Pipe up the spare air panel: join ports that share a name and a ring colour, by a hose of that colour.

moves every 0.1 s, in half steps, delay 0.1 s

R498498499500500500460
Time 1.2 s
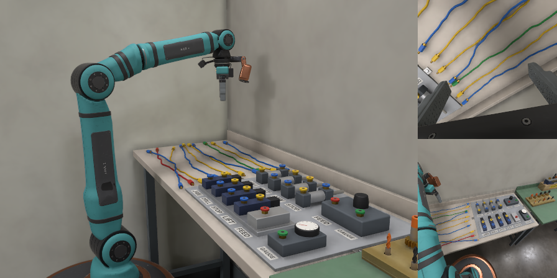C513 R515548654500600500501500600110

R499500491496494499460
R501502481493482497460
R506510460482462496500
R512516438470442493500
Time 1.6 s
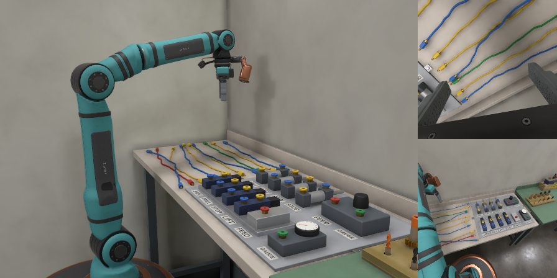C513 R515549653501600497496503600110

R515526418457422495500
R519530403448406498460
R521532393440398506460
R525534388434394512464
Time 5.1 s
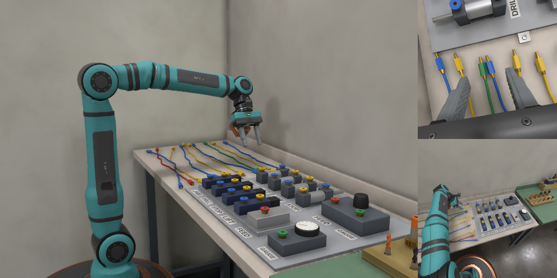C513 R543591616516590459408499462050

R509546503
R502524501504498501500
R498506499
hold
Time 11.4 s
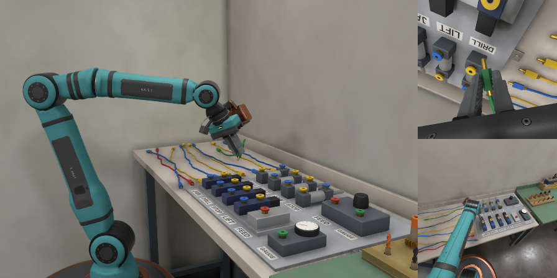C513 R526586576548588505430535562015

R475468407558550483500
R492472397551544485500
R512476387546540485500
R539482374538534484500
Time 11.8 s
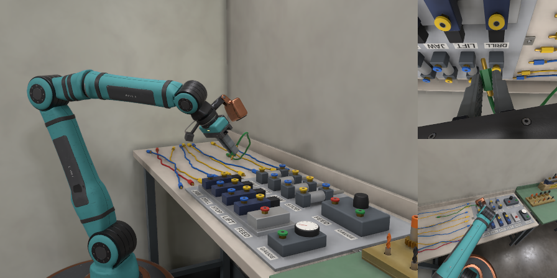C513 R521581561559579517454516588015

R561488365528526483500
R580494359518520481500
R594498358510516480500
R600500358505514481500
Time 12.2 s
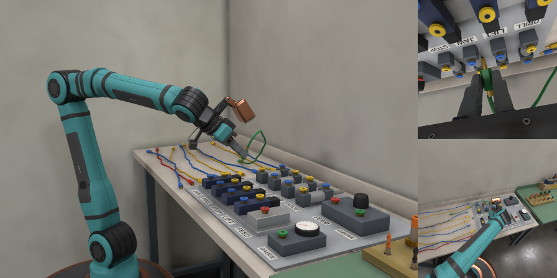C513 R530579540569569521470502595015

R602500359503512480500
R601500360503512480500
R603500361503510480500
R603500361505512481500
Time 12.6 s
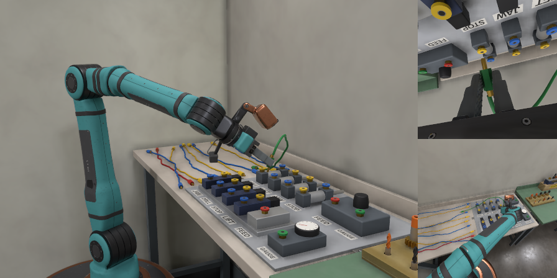C513 R546579516577561517477501597015

R602502363505510481500
R603502368505510481500
R606504377503510480500
R608508399503508482500
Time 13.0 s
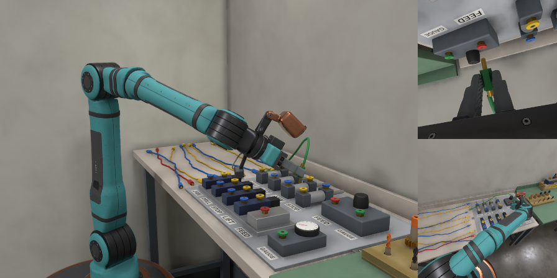C513 R563580494584552515483500598015

R610514428502506484500
R610518456501502485500
R608524474501502485500
R587530485
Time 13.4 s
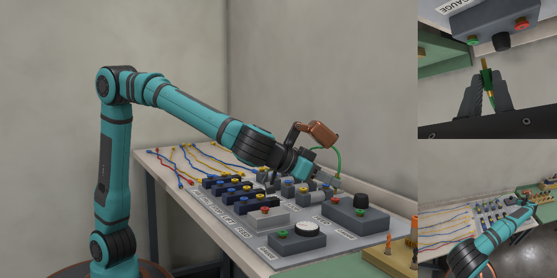C513 R581582479589544513486500599015

R558536494
R529532498501500496500
hold
hold
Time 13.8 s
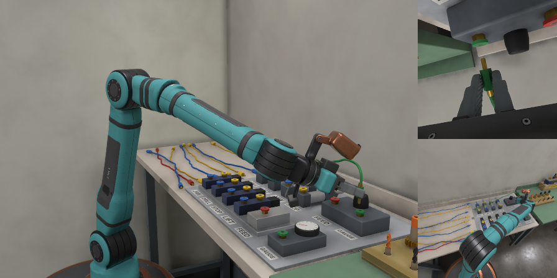C513 R593588477591540512486501599015

hold
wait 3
R499496504
R498494506
hold
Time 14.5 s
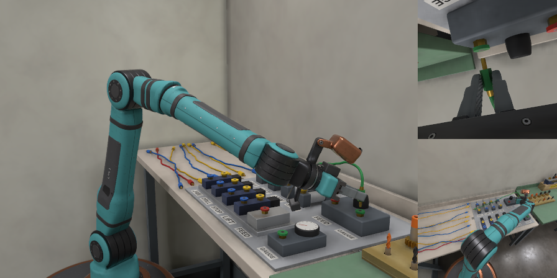C513 R594589477591540513486500599015

hold
hold
R497498501
R497504501
R498512499502500501500
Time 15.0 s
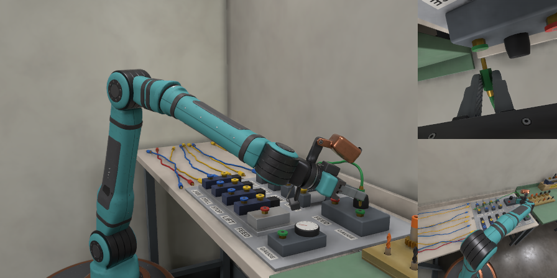C513 R594589477591540513486500599015

R500516500
R499516502
R497514501
R497512503
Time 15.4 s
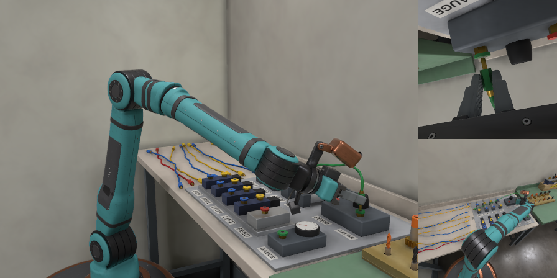C513 R594592477591540513486499599015

R497508501
hold
hold
hold
R499520502500500506500
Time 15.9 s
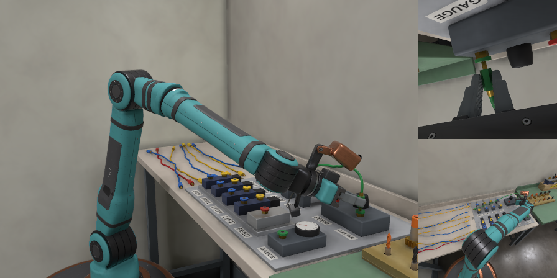C513 R594593477591539513486499599015

R501536503498500510500
R501542503498500510500
R501538503498500510500
R501532503
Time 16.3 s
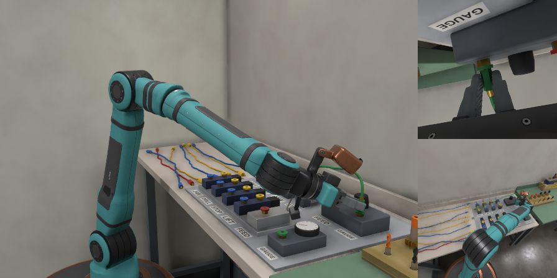C513 R594596477590541512486500599015

R501530503
R499514502500500504500
R497498501502500501500
R497494501
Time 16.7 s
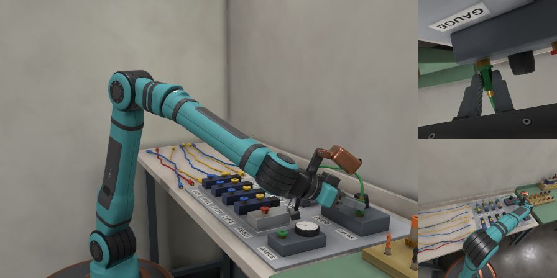C513 R594596477591540513486500599015

R497494503500500500500
hold
hold
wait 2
R497494501500500500511
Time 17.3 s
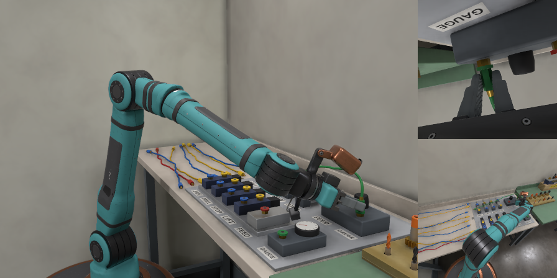C513 R594596477591540513486500599015

hold
hold
hold
R497498501
hold
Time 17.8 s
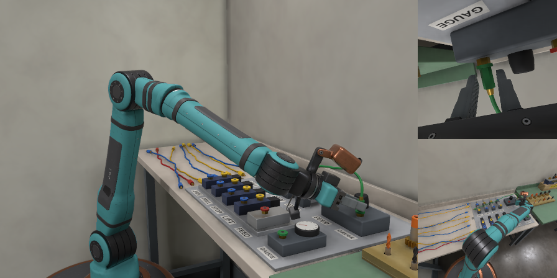C513 R594595477591540513486499599026

hold
R477488500
R455476496
R428452492500500504500
R410430490498502512500
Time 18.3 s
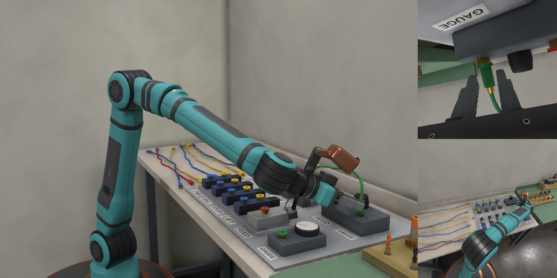C513 R591595477591540513486499599026

R401408502496504528500
R402394521497508544500
R419404557497516559500
R436424591498524570500
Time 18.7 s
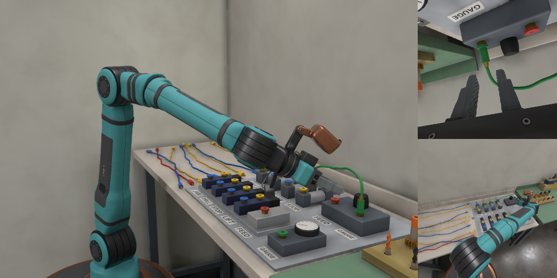C513 R576582477585551511488499599026

R449444620501532573500
R455454637508538571500
R458468649517544564500
R462482659525548554500
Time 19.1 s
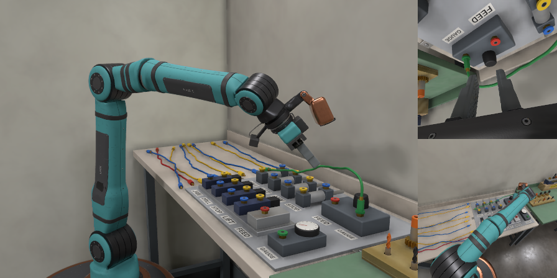C513 R567571494560580501504496600026

R466494665533552544500
R469500668535554539500
R471506670535554537500
R473508671535554539540
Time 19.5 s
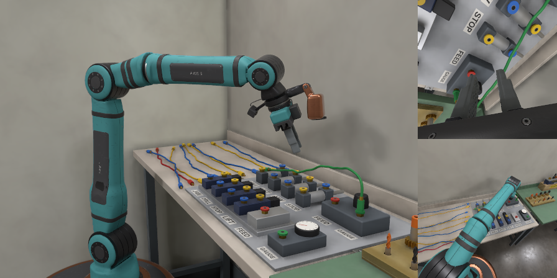C513 R562570520537593502534485593026

R472508673532556540540
R474508672530556541540
R473508671527558542521
R473508671524558543500
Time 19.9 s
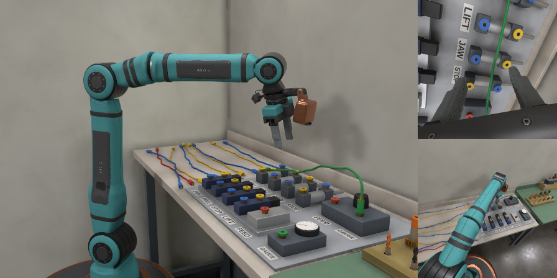C513 R558571547518598510564481574067

R474508667521556542500
R474508661519554541500
R479516631515542535500
R484524594510530525500
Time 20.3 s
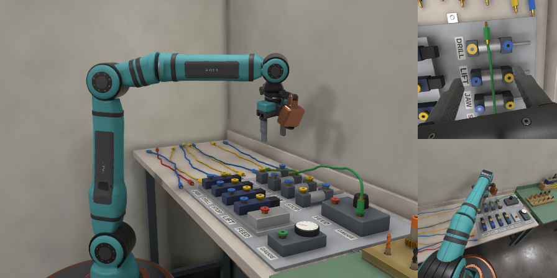C513 R554572574500598518588491547070

R490524556507516515500
hold
hold
hold
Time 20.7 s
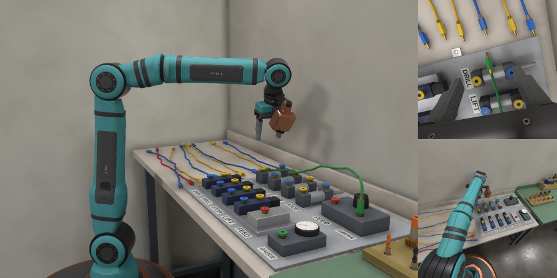C513 R552576586491597523594500535070

hold
hold
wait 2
R499500497
hold
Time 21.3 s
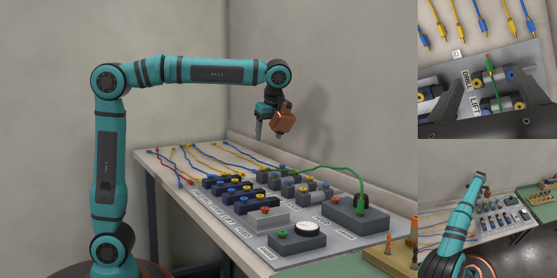C513 R552576587491597523594500535070

hold
hold
hold
R497522497500500500480
R498548493
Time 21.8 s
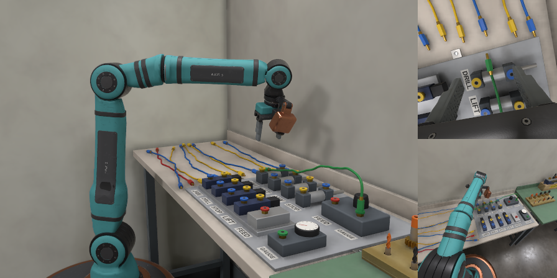C513 R552576586491597524594500535070

R500568489500498500500
R500570487
R499552491
hold
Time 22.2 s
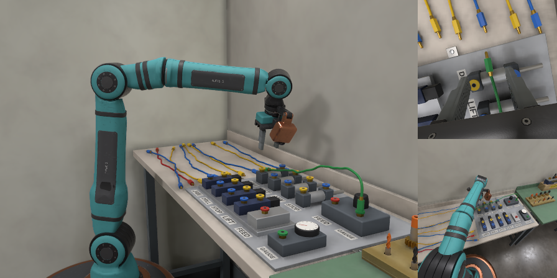C513 R552586585491597524593500536050

hold
hold
hold
R497514501502500501474
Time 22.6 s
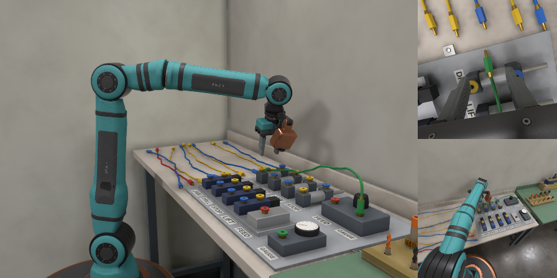C513 R552589584491597523593500536050

R497532503
R496550505
R497556507502500501500
R497554509
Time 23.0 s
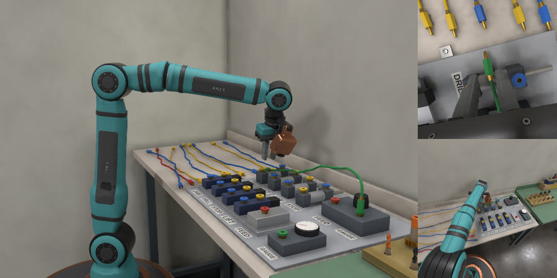C513 R552595585490597524593500536024

R495548509
R494542511
R494536511
R495524507
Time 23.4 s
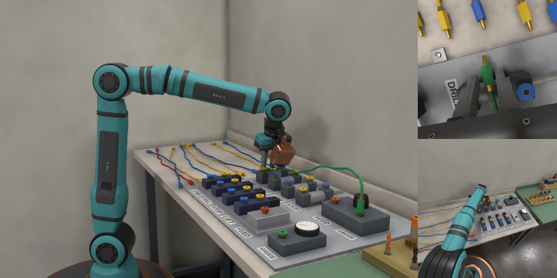C513 R552603586490596525593500536024

hold
R497504501
hold
R500498500501500498476
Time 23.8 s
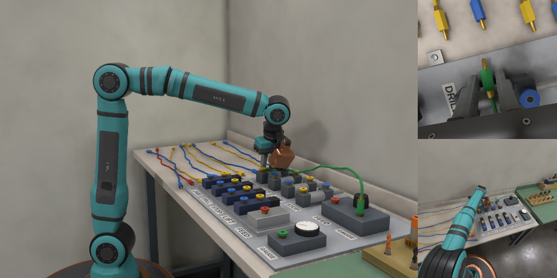C513 R551606587490596525593500536024

hold
hold
R498498499500500500500
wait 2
R498474499
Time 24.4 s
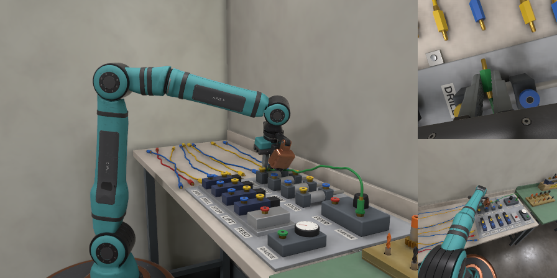C513 R551606587490596525593500536013

R496450492501498498500
R493426467502488490500
R488420436503476480500
R481434395506462466500
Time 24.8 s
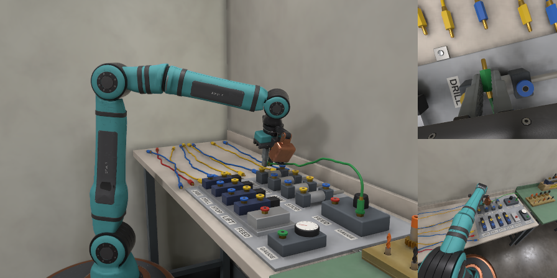C513 R551598584492596525592497539013

R476456363505452457500
R471472344504446450500
R472480336501442447500
R470482333498442444500
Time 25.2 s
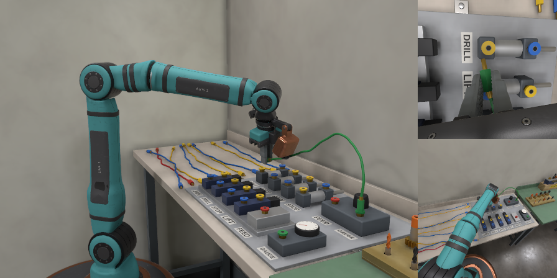C513 R548591563508595529575475561013

R470482333495442445500
R470482333491444443500
R470482333487444442500
R471482331485446443500
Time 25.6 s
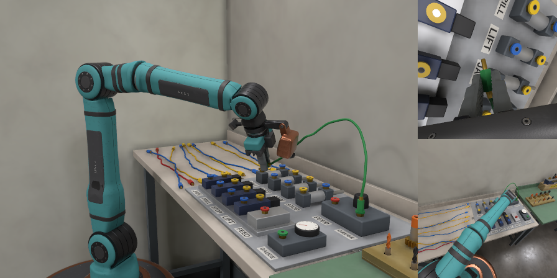C513 R543588536527590533540458581013

R471482331481448442500
R471482331479450441500
R470484333477450440500
R472484334473452441500
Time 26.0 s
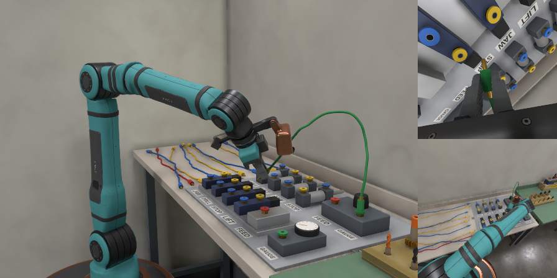C513 R539585508546582536500460592013

R472482334471454440500
R472482336468458441500
R475486339468462441500
R495496353473474445500
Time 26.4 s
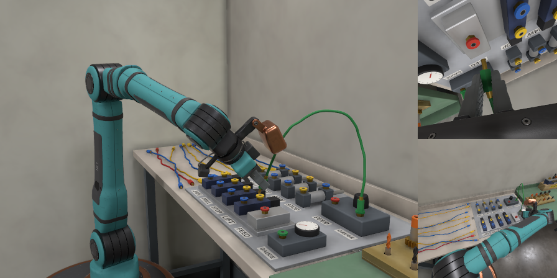C513 R534583481562569538466480592013

R519510375481488453500
R541526402493502461500
R552538428502510471500
R543544454505512481500
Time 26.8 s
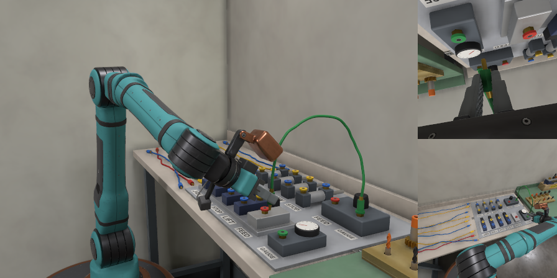C513 R538585460575555537457499590013

R526542476
R512528492
R503514499
hold
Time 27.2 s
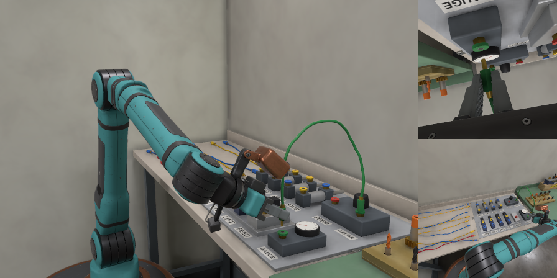C513 R542592456580549534461500592013

hold
hold
hold
hold
hold
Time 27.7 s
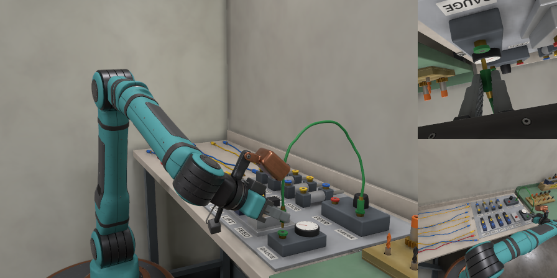C513 R543592456580549534461500592013

R499496504
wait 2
R499500504499500497500
R499504504498500495500
R499506504
R499506504
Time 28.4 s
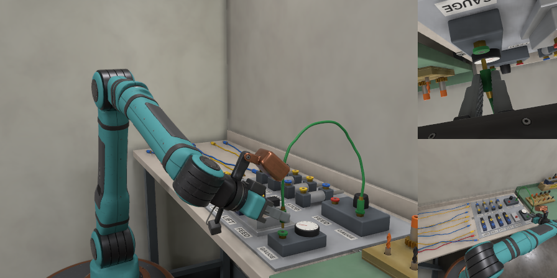C513 R543593456581548534461501592013

R499508504
R499512504
R499518504
R499522502499500502500
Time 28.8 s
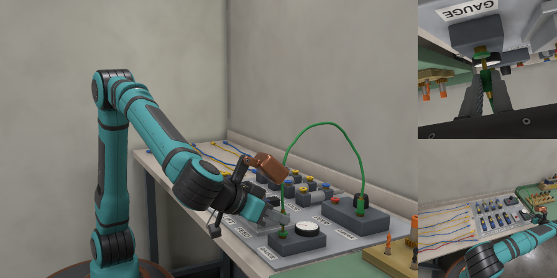C513 R543595456581548534461501592013

R499530502498500506500
R503540503497500509500
R502538505
R502536505497500507500
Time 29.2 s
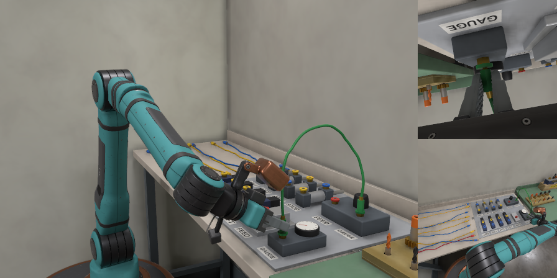C513 R543599456580550533461502592013

hold
R502528505
R500512504501498503500
R499496504503498499500
R499492504
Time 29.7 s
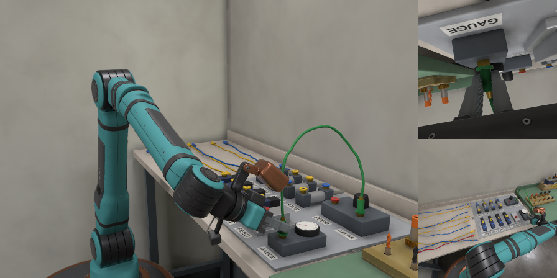C513 R543599456581549533462502592013

R499492504501500498500
hold
hold
hold
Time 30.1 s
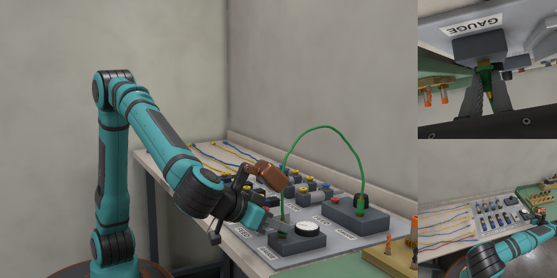C513 R543599456581549533461501592013

R499492504501500498513
hold
hold
hold
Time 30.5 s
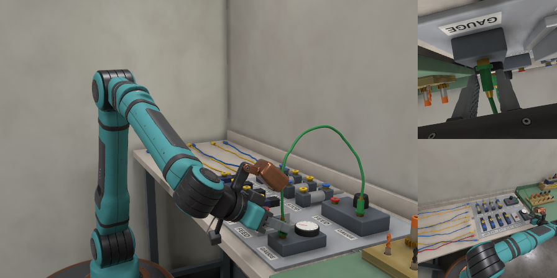C513 R543598456581548533461501592026

hold
hold
R481486495
R459472489
R431450485499500504500
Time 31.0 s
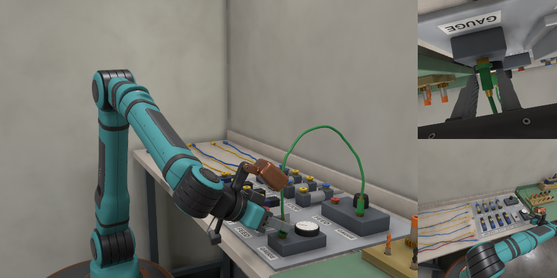C513 R542598456581548533461501592026

R411434492498500510500
R408422523495506526500
R414420564490512545500
R427426603482520559500
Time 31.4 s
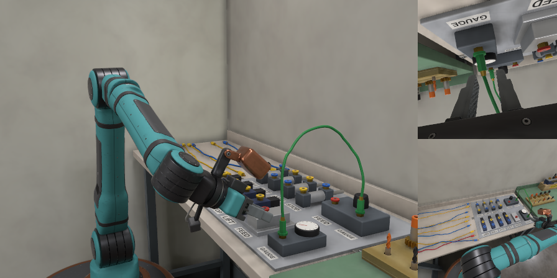C513 R530589455579552532462500592026

R440436627475524567500
R445452642465516560500
R446466651457502548500
R443482658450480532500
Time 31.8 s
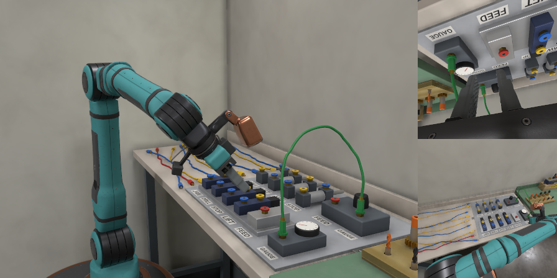C513 R520579473559579517472500596026

R441494659445460522500
R442502662444446518500
R442506662447440517500
R442506662449438517500
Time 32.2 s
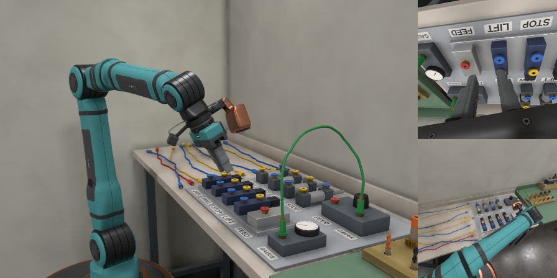C513 R511578499544590499455522587026

R443508660451438518524
R447510649456442520500
R451512638461446520500
R456514624465450519500
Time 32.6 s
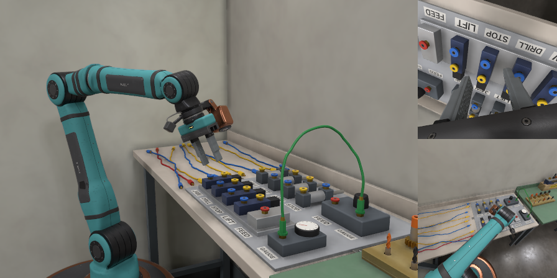C513 R502579525537592487427538557050

R458516612470454519500
R461518605471458519500
R466518598474462518500
R467520594476464519500
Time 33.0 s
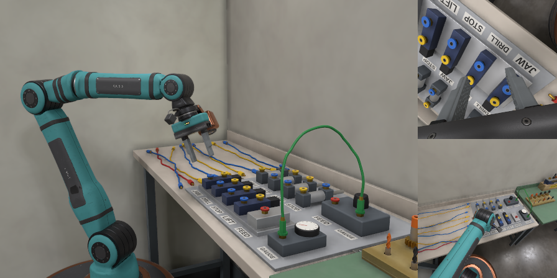C513 R495582544531592477411537528050

R468518591478464519500
R469518589478466519500
R472518588480466520500
R472520588482466521500
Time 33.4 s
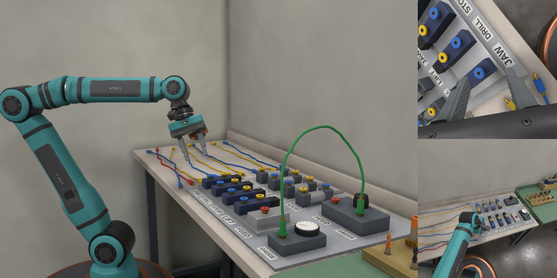C513 R490585560527591470405530504050

R472520588482468521500
R472518588482468521500
R472522588481468523500
R472528588480466525500
